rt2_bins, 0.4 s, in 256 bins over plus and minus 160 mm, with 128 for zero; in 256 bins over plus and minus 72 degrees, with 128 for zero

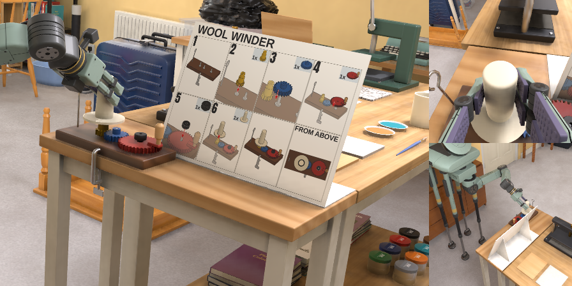R 762 113 123, 83 9 -55, 11 -99 0, 35. Base. Camera -335 -820 467, 82 48 -29, 53 -84 10

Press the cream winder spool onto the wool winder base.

0 127 128 123 128 128 128 254 128 128 128
